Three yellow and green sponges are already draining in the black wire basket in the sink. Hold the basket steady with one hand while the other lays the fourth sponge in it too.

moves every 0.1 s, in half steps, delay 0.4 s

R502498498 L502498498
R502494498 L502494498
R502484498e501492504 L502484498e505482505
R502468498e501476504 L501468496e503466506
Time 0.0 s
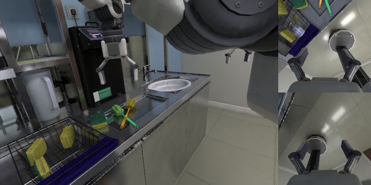C520 R634543456500600500600500507096e639448388 L480531367500600500600500507096e446435308

R502452498e501462504 L501452496e505452505
R503444496e500456502 L501442496e506446503
R504444498e500458502 L502444498e506446503
R502452498e501462504 L502450498e507448507
R502454498e499464504 L502454498e505450507
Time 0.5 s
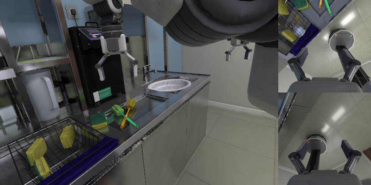C520 R634539457500600500600500507096e639445388 L480526367500600500600500507096e446432308

R502456498e499462504 L502454498e505452507
R502454498e501462504 L501454496e503452506
R502456498e501464504 L501456496e503452508
R502456498e501464504 L501456496e503452508
R504458498e501464504 L502456498e505452509
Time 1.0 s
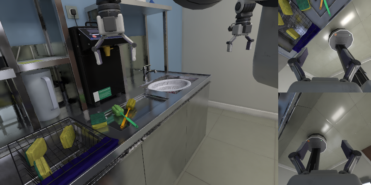C520 R634526456500600500600500507096e639433388 L480513367500600500600500507096e447420307

R504464498e499468506 L502462498e504454512
R502476498e499480506 L502476498e502466514
R502490498
hold
hold
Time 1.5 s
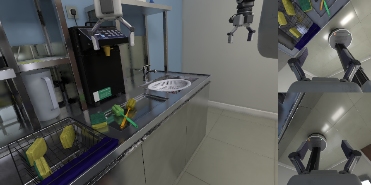C520 R634515457500600500600500507096e639422388 L480502367500600500600500507096e446409308

hold
hold
L494514503504498501500
L484534514508496503500
L469556526512492502500
L460570533515490504500
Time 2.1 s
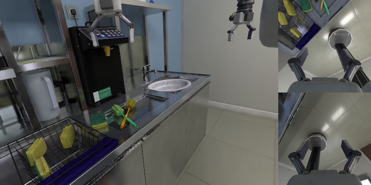C520 R634513457500600500600500507096e639418388 L480501367500600500600500507096e446405308

L454580536517488504500
L454584538519488506500
L453586540519488506500
L453586540519488508500
L453586540521488505500
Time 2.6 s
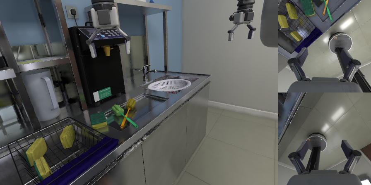C520 R634513457500600500600500507096e639418388 L474511372498600507599501512096e440416311

L451586543521488505500
L451586541521488505500
L451586541521488507500
L453586540521488505500
L453584540519488506500
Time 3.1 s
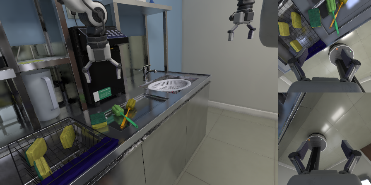C520 R634513457500600500600500507096e639418388 L462534383493597521597502523096e436428320

L458576536517488504500
L464568533517490504500
L473552524512494502500
L482536516508496503500
L491516507506498501500
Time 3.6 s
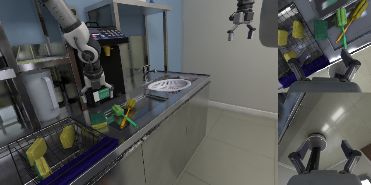C520 R634513457500600500600500507096e639418388 L450554393487593535595502532096e442436341

hold
hold
hold
hold
hold
